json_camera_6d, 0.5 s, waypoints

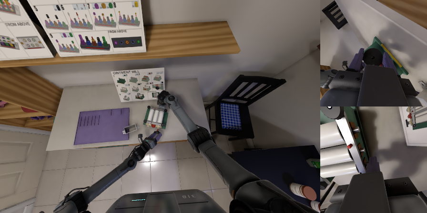R 24 8 928, 0 36 93, 21 -91 35, 0. L -22 222 847, 57 -44 70, -75 8 66, 54. Base. Camera 943, 0 -36 -93
{"right": {"position": [0.024, 0.008, 0.928], "rotation": [-0.977, -0.199, 0.079, 0.214, -0.910, 0.354], "gripper": 0.000}, "left": {"position": [-0.022, 0.222, 0.847], "rotation": [0.345, 0.895, 0.283, -0.748, 0.080, 0.659], "gripper": 0.054}, "base": [0.000, 0.000, 0.000]}

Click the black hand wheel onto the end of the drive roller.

{"right": {"position": [0.024, 0.008, 0.928], "rotation": [-0.976, -0.200, 0.079, 0.216, -0.911, 0.352], "gripper": 0.000}, "left": {"position": [-0.021, 0.214, 0.850], "rotation": [0.345, 0.895, 0.283, -0.749, 0.081, 0.658], "gripper": 0.044}, "base": [0.000, 0.000, 0.000]}
